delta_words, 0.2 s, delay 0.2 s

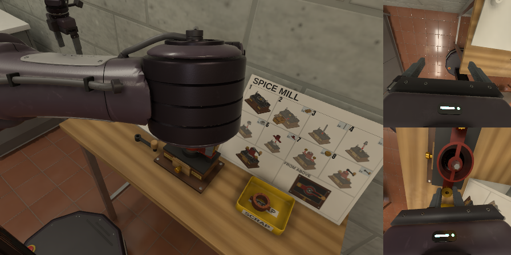R 91 500 442, 0 100 0, 36 0 93, 26. L -451 411 851, 0 100 0, 80 0 -60, 110. Base. Camera 625, 5 69 72, 100 -7 0

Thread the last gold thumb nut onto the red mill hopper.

R down 6 cw 2 close 26 L right 0 tipaway 0 B500500500
